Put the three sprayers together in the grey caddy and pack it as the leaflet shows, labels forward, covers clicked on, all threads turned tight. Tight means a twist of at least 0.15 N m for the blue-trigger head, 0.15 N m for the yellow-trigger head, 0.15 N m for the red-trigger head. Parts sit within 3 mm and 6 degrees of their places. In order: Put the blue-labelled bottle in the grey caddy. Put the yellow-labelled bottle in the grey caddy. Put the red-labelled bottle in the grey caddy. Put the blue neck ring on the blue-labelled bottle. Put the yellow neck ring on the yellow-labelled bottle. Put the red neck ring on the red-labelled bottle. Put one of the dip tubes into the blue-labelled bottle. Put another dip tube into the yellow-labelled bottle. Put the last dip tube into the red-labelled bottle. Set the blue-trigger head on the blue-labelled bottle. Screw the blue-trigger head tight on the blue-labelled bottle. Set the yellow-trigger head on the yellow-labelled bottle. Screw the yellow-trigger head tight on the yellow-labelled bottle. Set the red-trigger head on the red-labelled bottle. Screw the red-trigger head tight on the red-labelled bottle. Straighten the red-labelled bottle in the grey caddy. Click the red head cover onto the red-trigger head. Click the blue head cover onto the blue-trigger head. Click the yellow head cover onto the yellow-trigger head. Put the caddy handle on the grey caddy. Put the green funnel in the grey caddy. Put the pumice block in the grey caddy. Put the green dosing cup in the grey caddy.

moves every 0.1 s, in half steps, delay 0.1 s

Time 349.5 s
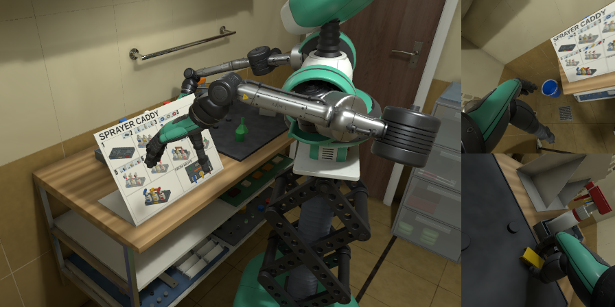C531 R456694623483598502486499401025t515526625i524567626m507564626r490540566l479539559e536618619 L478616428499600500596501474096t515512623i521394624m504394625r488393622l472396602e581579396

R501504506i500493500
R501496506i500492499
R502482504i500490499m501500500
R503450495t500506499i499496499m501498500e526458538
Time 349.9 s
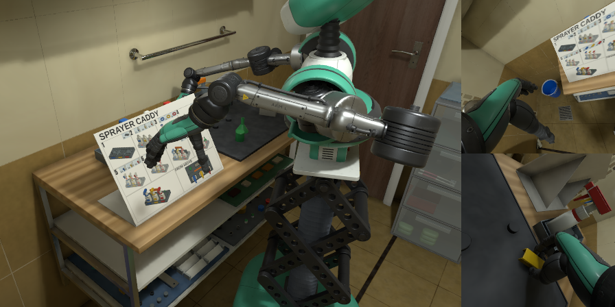C531 R456693624483599502486500401025t515524625i525562626m506565625r490540566l479539559e536618620 L478616428499600500596501474096t515512623i521394624m504394625r488393622l472396602e581579396

R508420484500502500500t501515496i498495498m500495498r500500498l500500499e540438552
R514402474500506500500t502521494i498493497m500493497r500500497l500500497
R516398467500506500500t503520494i498490496m500493497
R514400464500508500500t503518495i498489496r500500497l501500497
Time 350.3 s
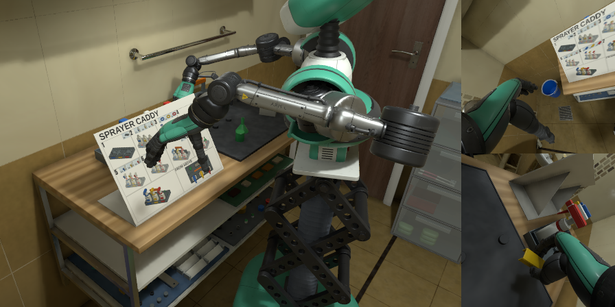C531 R458677620482598503484500401022t514527624i524563626m506564625r490540564l479539558e544607629 L478616428499600500596501474096t515512623i521394624m504394625r488393622l472396602e581579396

R509404460498508499500m499493497r500500497l501501498
R502410452498512499500l501501498e522454514
R495416440499514497500r500500497l500500498
R485428427499518497500
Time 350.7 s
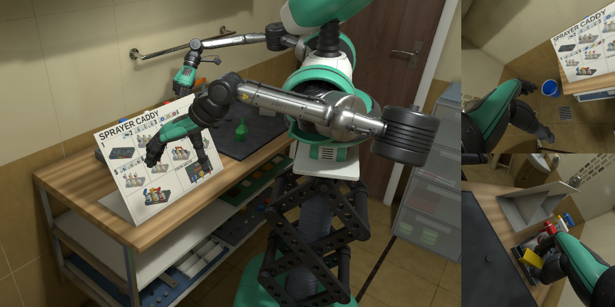C531 R460657611483598505476500403021t515527624i524562626m506564625r491540561l479540555e552597635 L478616428499600500596501474096t515512623i521394624m504394625r488393622l472396602e581579396

R474442417500522500500r500500497l500500498
R460458413500526500500e471470482
R449472413500526500500e459470471
R439484416500526500500r499501499l500501499e446476461
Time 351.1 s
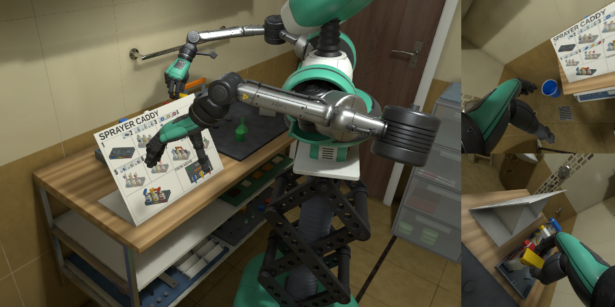C531 R454646593485599507461501408021t515527624i524562626m506564625r491540558l479540553e550590633 L478616428499600500596501474096t515512623i521394624m504394625r488393622l472396602e581578396

R432492421499526502500e442480453
R426498422499524502500
R430504427502524501500r500501499l500501499
R443508440502520501500
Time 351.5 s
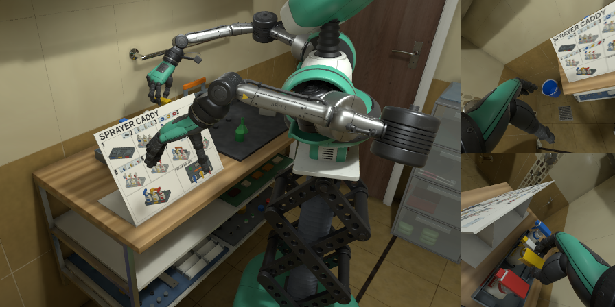C531 R440645577487599509445500416021t515527624i524562626m506564625r490541557l479541552e537586623 L478616428499600500596501474096t515512623i521394624m504394625r488393622l472396602e581579396

R459514460501514503500
R479518482r500502499
R493514496
R499508502
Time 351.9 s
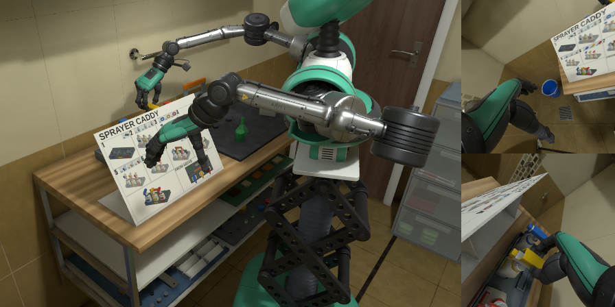C531 R432647569487599511438500421021t515527624i524562626m506564625r490542556l478542551e529586614 L478616428499600500596501474096t515512623i521394624m504394625r488393622l472396602e581579396

hold
hold
hold
R500504500499504502500
R500512500498506503500
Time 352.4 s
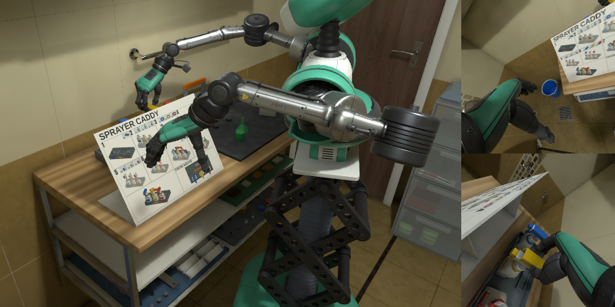C531 R432648569486598511438500421021t515527624i524562626m506564625r490543556l478542551e529587614 L478616428499600500596501474096t515512623i521394624m504394625r488393622l472396602e581579396

R500518500
R498520499499502502500
R498520499
R500520500e497506498
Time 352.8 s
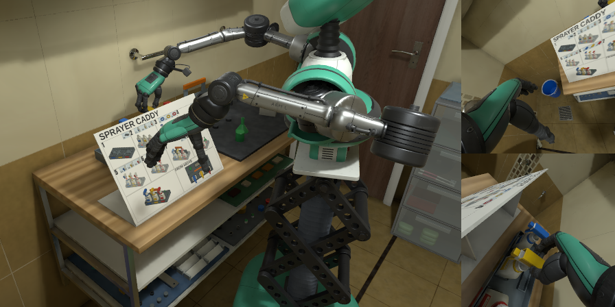C531 R432651569485598510436498423021t515527624i524562626m506564625r490543556l478542551e529588615 L478616428499600500596501474096t515512623i521394624m504394625r488393622l472396602e581579396

R500516500e499500497
R502512501
hold
hold
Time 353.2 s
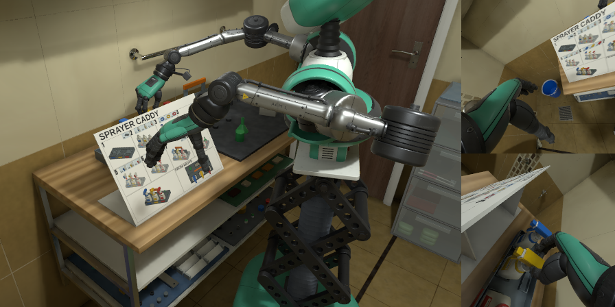C531 R432654569485598510436498423021t514527624i524562626m506563624r490543556l478542551e529589615 L478616428499600500596501474096t515512623i521394624m504394625r488393622l472396602e581578396

hold
Rt503522493i498488496m500492497
R500508500t505533487i497482493m500487494r500500501
R500512500t505536485i497480493m499485494
R500518500
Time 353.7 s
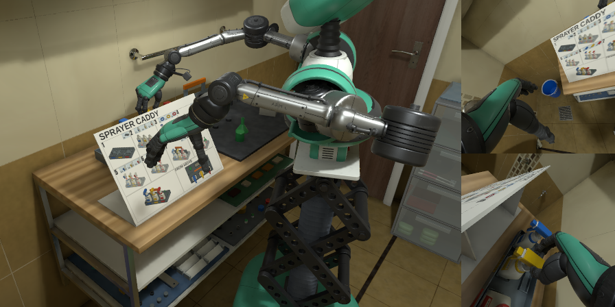C531 R432654569485598510436498423021t514527624i523562626m506563624r490543556l478542551e529589615 L478616428499600500596501474096t515512623i521394624m504394625r488393622l472396602e581578396

R502524501r499500499
R502530501t506536485i497480492m500485493
R501532503
R501534503
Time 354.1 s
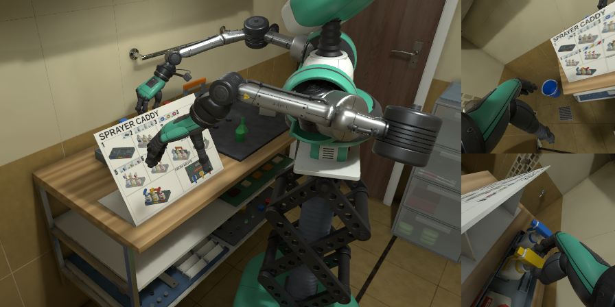C531 R432655569484598510436497423020t513527624i524562626m505563624r490543556l478542551e529589615 L479616428499600500596501474096t515512623i521394624m504394625r488393622l472396602e581578396

hold
R502532504
R502520504
R501508503
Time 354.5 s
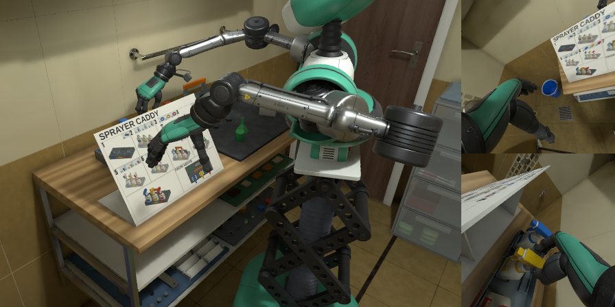C531 R432655569483598510436496423020t513527624i524561626m506563624r489543556l478542551e529590614 L479616428499600500596501474096t515512623i521394624m504394625r488393622l472396602e581578396

R501496503
R501488503
R502488501
hold
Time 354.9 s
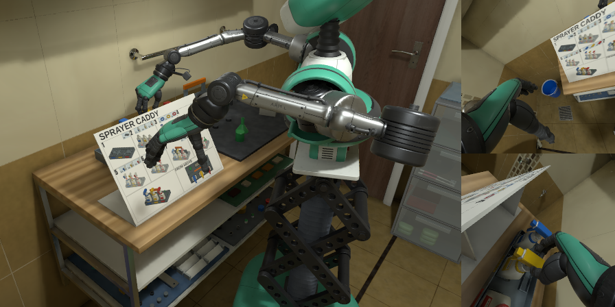C531 R432654569485598510436498423020t514527624i524561626m506563624r489543556l478542551e529589615 L478616428499600500596501474096t515512623i521394624m504394625r488393622l472396602e581578396

hold
hold
R499498502
hold
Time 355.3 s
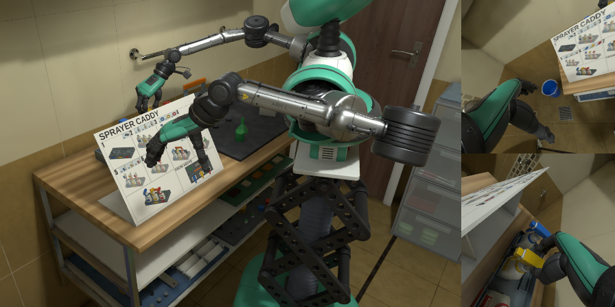C531 R432653569485598510436498423020t514527624i524561626m506563624r489543556l478542551e529589615 L478616428499600500596501474096t515512623i521394624m504394625r488393622l472396602e581578396

Rt505536484
hold
R500502500
R500508500500502500500
R500512500500504500500
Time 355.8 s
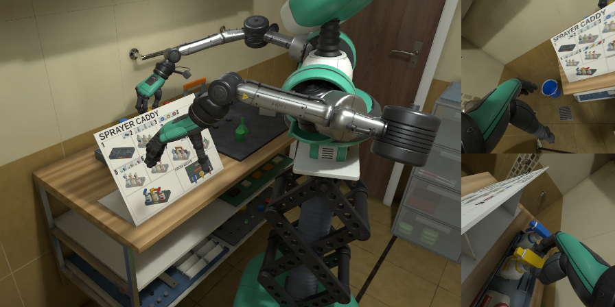C531 R432653569485598510436498423020t514527624i524561626m506563624r489543556l478542551e529589615 L478616428499600500596501474096t515512623i521394624m504394625r488393622l472396602e581578396

R501514498500504500500
R501510498
R502508501501502498500
hold
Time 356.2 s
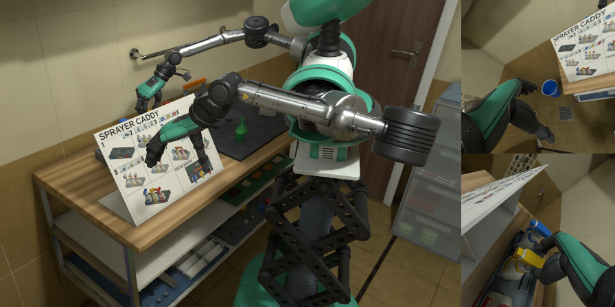C531 R432654569485598510434497425020t513527624i524561626m506563624r489543556l478542551e529589615 L478616428499600500596501474096t515512623i521394624m504394625r488393622l472396602e581578396

R500508500
hold
Rt502519495i498490497m500492497
R502506501t500501500i500499500m500499500
Rt500499500i500501500m500501500
Rt500499500i500502500m500502500
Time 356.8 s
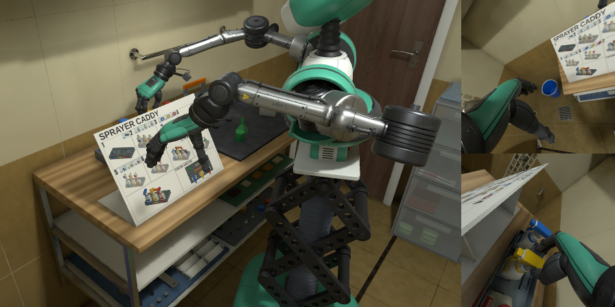C531 R432654569485598510434498425022t513526624i524562626m506563624r489543556l478542551e529589615 L478616428499600500596501474096t515512623i521394624m504394625r488393622l472396602e581578396

Rt500499500i500502500m500502500
R500502500t500498500i500503500m500503500
R502486501t501493499i500511499m500509500r500499504l500499503e502490501
R506462506498502499500t502495500i500509500m500508501e507474504
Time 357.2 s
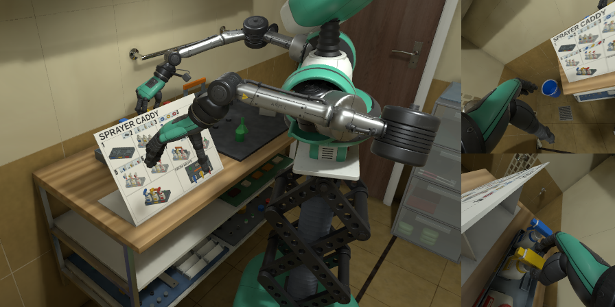C531 R432655569486598510434498425027t513524624i524564626m506566624r489543556l478542551e529589615 L478616428499600500596501474096t515512623i521394624m504394625r488393622l472396602e581578396

R517442522495510497500t502498500m500505501r500498507l501498506
R532432546492520495500
R546436565487528494500r500501503l500500503
R550444577485532493500r500500502l500500502e568468553
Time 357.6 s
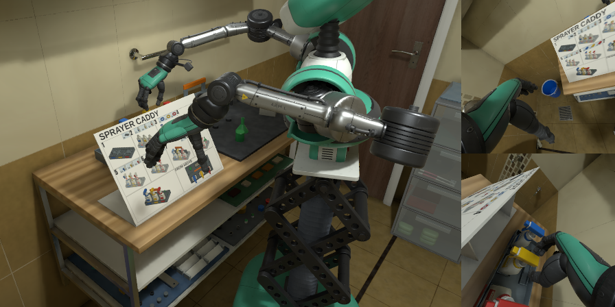C531 R435645574488599508428497430039t515520624i524573626m506573625r490541563l479539557e534583619 L478616428499600500596501474096t515512623i521394624m504394625r488393622l472396602e581579396

R548460581485532493500r500500502e569478548
R542476583485532493500e566486542
R540494587485534493500l501500501
R537502587484534495500r500499501
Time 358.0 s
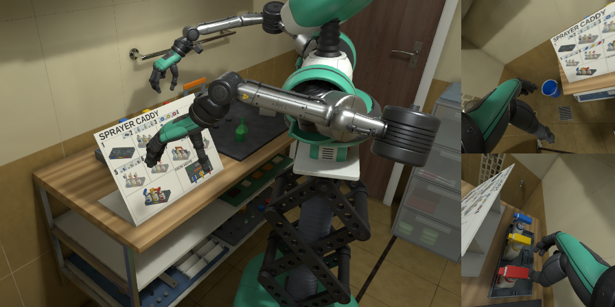C531 R446636590493600500414494449039t515520624i524573626m506573625r490541565l478539558e548578629 L478616428499600500596501474096t515512623i521394624m504394625r488393622l472396602e581579396

R536512589483532496500
R534518593485532498500
R534522593485532498500e553518524
R533524590486532500500e556526524
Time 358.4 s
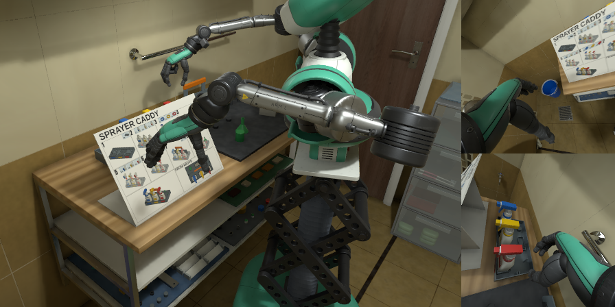C531 R453638609494599489404491472039t515520624i524573626m506573625r490540566l479539559e561582637 L478616428499600500596501474096t515512623i521394624m504394625r488393622l472396602e581579396

R532524591485532502500e553534522
R534528593485532502500
R534526593486532503500
R532528591486532503500
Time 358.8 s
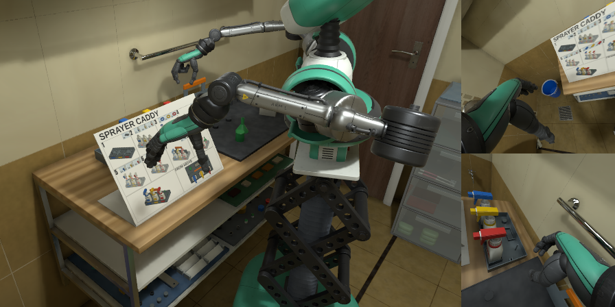C531 R460643628489597479401488496039t515520624i524573626m506573625r490540566l479539559e572588641 L478616428499600500596501474096t515512623i521394624m504394625r488393622l472396602e581579396

R532526591485532505500
R535528591487530506500
R534526593487530509500
R532526591487532509500
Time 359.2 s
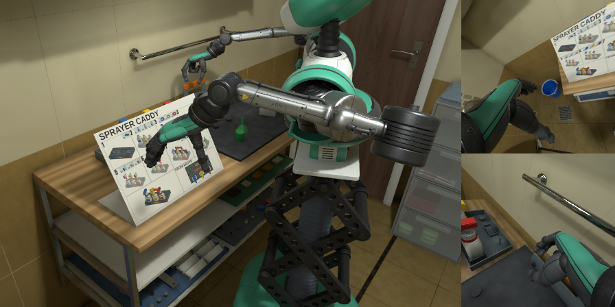C531 R466649647480594472403486520039t515520624i524573626m506573625r490540566l479539559e581593643 L478616428499600500596501474096t515512623i521394624m504394625r488393622l472396602e581579396

R529526592487532509500
R526524593487532509500
R516516593489530510500
R504508595491530511500e480502502
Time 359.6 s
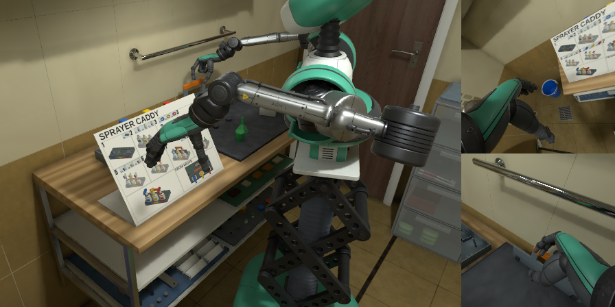C531 R472654666468590469411483543039t515520624i524573626m506573625r490540566l479539559e586597643 L478616428499600500596501474096t515512623i521394624m504394625r488393622l472396602e581579396

R487500584492524509500
R470492562496516507500
R470498533
R483504513
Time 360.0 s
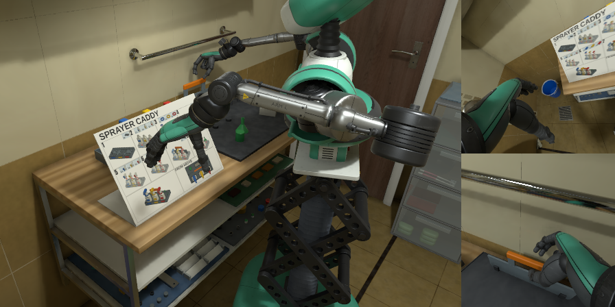C531 R469654683457585470421481558039t515520624i524573626m506573625r490540566l479539559e580597643 L478616428499600500596501474096t515512623i521394624m504394625r488393622l472396602e581579396

R496508502
R501504498500502500500
R501500498
hold
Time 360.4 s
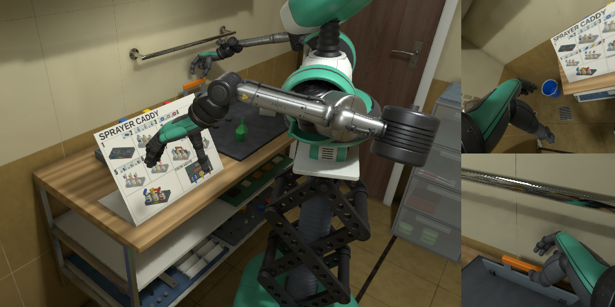C531 R467655685457585470422481559039t515520624i524573626m506573625r490540566l479539559e577598643 L478616428499600500596501474096t515512623i521394624m504394625r488393622l472396602e581579396

hold
hold
Re506506499
hold
Re504516500
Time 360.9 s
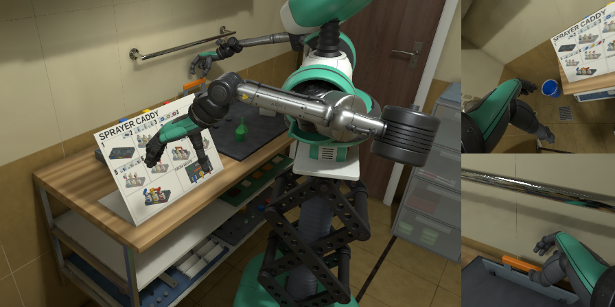C531 R467655685457585470422481559039t515520624i524573626m506573625r490540566l479539559e577599643 L478616428499600500596501474096t515512623i521394624m504394625r488393622l472396602e581579396

hold
Re504516500
hold
hold
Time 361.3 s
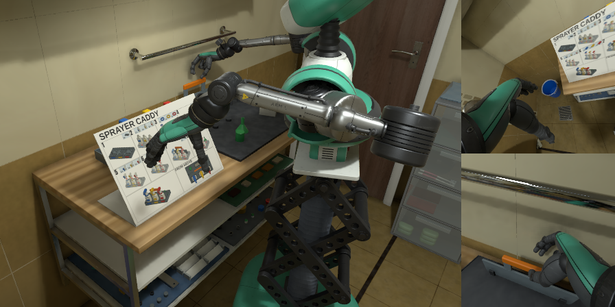C531 R467655685457585470422481559039t515520624i524573626m506573625r490540566l479539559e578601643 L478616428499600500596501474096t515512623i521394624m504394625r488393622l472396602e581579396

hold
R500498500
hold
R500500500t500502500i500496499m500498500
R497510501t500504500i500493499m500495500
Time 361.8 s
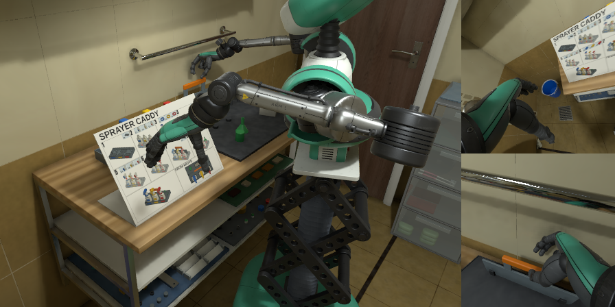C531 R467655685457585470422481559039t515520624i524573626m506573625r490540566l479539559e578602643 L478616428499600500596501474096t515512623i521394624m504394625r488393622l472396602e581579396

R496520500t500504500m500495500
R497530501t500504500i500495500m500495500
R499534502t500503500i500496500m500495500
R499532502t500503500i500496500m500495500
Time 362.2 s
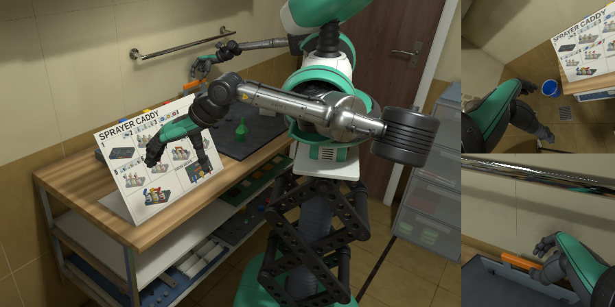C531 R467660685457585470422481559027t515524624i524566625m506567625r490540566l479539559e576603642 L478616428499600500596501474096t515512623i521394624m504394625r488393622l472396602e581579396

R500524500t500504500i500496500m500495500
R500514500500502500500t500504500i500496500m500495500
Rt500504500i500496500m500495500
Rt500504500i500496500m500495500
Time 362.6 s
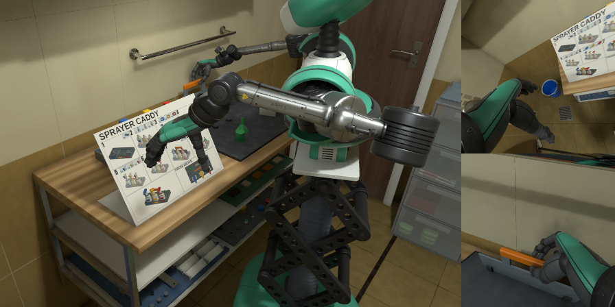C531 R466664685457585470422481560017t515529624i524561625m506561625r490540566l479539559e575606642 L478616428499600500596501474096t515512623i521394624m504394625r488393622l472396602e581579396

Rt500504500i500496500m500495500
Rt500504500i500495500m500495500
Rt500499500i500501500
R500498500t500507498i499497499m500497498r500500499
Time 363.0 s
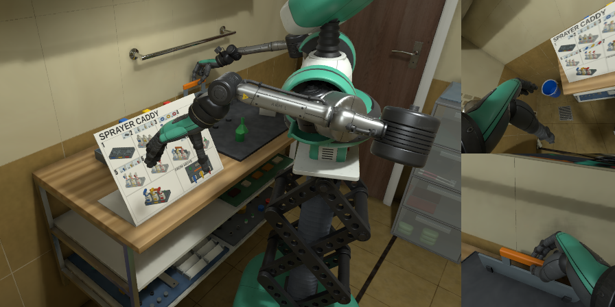C531 R466664685456585470422481560012t515530625i524557626m506556626r490540566l479539559e575606642 L478616428499600500596501474096t515512623i521394624m504394625r488393622l472396602e581579396

R500492500t501515495i498495497m500495496r500500497l500500498
R500480500t502521493i498491497m499493495
R500462500t502519494m499492496r500500497l501500497
R502448494r500500497
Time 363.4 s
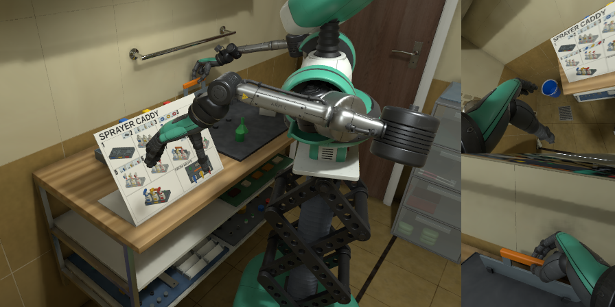C531 R466662685457585470422481560010t515532624i523557625m506556625r490540563l479539557e575605642 L478616428499600500596501474096t515512623i521394624m504394625r488393622l472396602e581579396

R505452463l501501498
R508466424498500499500m500491496r500500497l500500498
R507478400
R501480394r500501497l500500498
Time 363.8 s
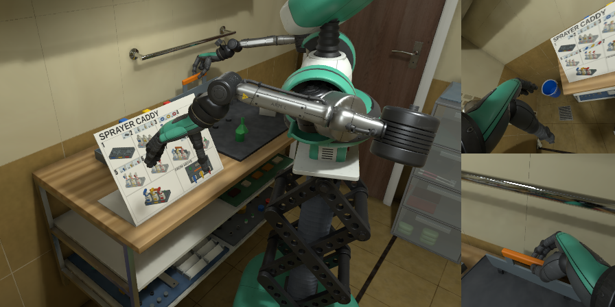C531 R467653675457585470422481560009t515532624i523557625m506555625r490540560l479540555e583600643 L478616428499600500596501474096t515512623i521394624m504394625r488393622l472396602e581579396

R489480394
R477478398r500501498l500501498
R469476400e485488502
R464474401500502500500
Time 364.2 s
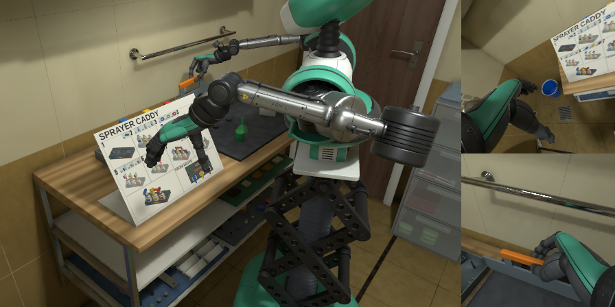C531 R465649653457585470422481560009t515532624i523557625m507555625r490541558l478540552e588599643 L478616428499600500596501474096t515512623i521394624m504394625r488393622l472396602e581579396

R460472403r500501499l500501499
R457476404
R453476406498500499500
R451478405m499492497r500501499
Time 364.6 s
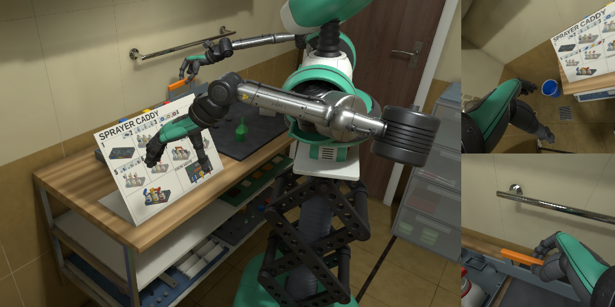C531 R456644632457585470422482560009t515532624i523557625m507555625r490542557l478541551e582596643 L478616428499600500596501474096t515512623i521394624m504394625r488393622l472396602e581579396

R450484407e435488490
R449488408e425486483
R447494409
R445502408500502500500
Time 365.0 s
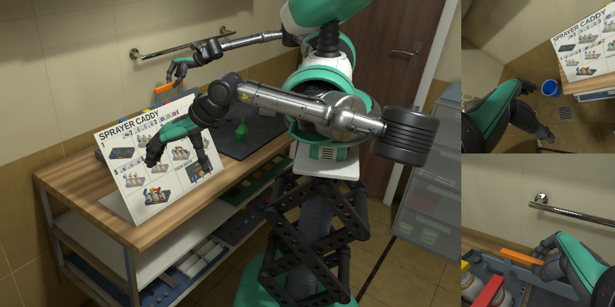C531 R446641613457585470422482560009t515532624i523557625m507555626r490542556l478542551e568594641 L478616428499600500596501474096t515512623i521394624m504394625r488393622l472396602e581579396

R442516413
R439524416
R439532421e419510453
R440536424e423512449
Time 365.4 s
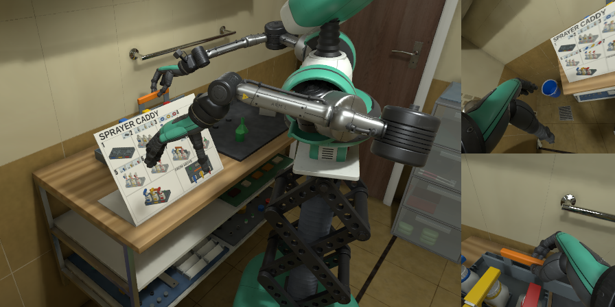C531 R433645594458585470423483561009t515532624i523557625m507555626r490542556l478542551e551596634 L478616428499600500596501474096t515512623i521394624m504394625r488393622l472396602e581579396

R450536440e437516453
R468536458
R482524479
R494516494
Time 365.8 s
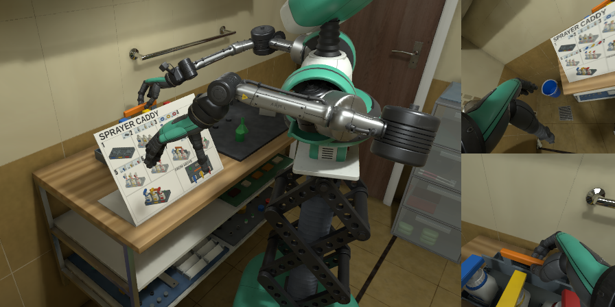C531 R424652583458585470423483561009t515532624i523557625m507555626r490542556l478542551e538599625 L478616428499600500596501474096t515512623i521394624m504394625r488393622l472396602e581578396

hold
R502500501
hold
hold
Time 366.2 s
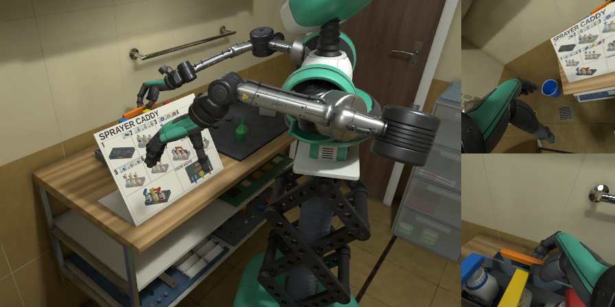C531 R424654582457585470423483561009t515532624i523557625m507556626r490542556l478542551e537600624 L478616428499600500596501474096t515512623i521394624m504394625r488393622l472396602e581578396

R501500503494498501500
R502500504491496504500
R502500504492498502500
hold
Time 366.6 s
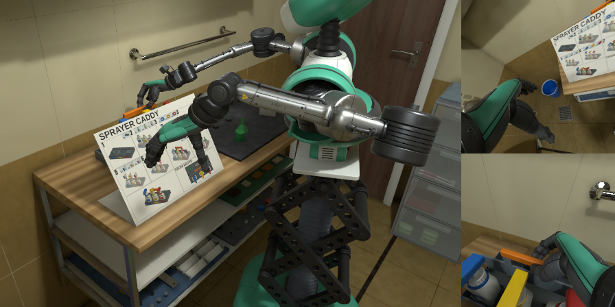C531 R424654583457584466422484560009t515532624i523557625m507555626r490542556l478542551e538601624 L478616428499600500596501474096t515512623i521394624m504394625r488393622l472396602e581578396

hold
hold
R501498498498498503500
R501496498496498502500
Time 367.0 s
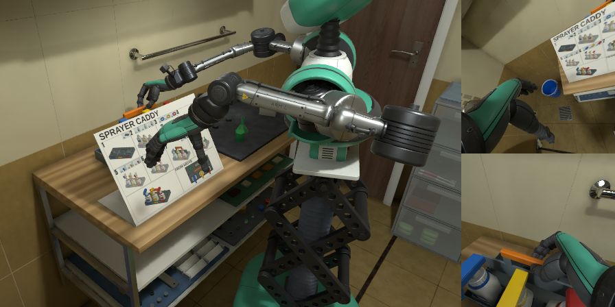C531 R424654583457583465422485561009t515532624i523557625m507555626r490542556l478542551e538601625 L478616428499600500596501474096t515512623i521394624m504394625r488393622l472396602e581578396

hold
R498496499499500502500
hold
hold
